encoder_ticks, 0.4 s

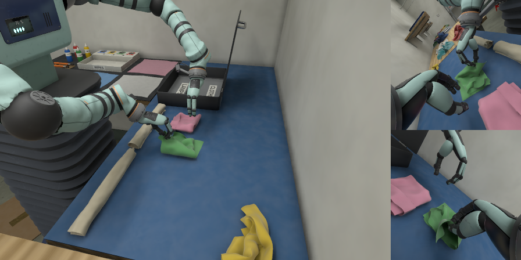R joints 57 17 -94 95 26 -87 137, 400 60 54, 19 18 -97, 98 7 20, 0, tips 14 37 103, 17 47 105, 3 46 104. L joints 63 54 -86 84 131 -41 -53, 469 164 102, 0 -4 -100, -17 98 -4, 30, tips 13 -18 105, 18 -60 105, 3 -61 105. Torso joints 355. Base. Camera 662 -528 527, -21 79 -58, 97 25 0
2692,2244,978,3125,2345,1056,3610,0,14,37,103,17,47,105,3,46,104,2761,2668,1073,3006,3536,1585,1450,30,13,-18,105,18,-60,105,3,-61,105,355,0,0,2048

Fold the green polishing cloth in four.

2696,2181,970,3080,2401,940,3557,0,15,45,100,17,40,102,3,44,103,2761,2668,1073,3005,3537,1585,1450,31,13,-17,105,18,-60,105,3,-61,105,355,0,0,2048
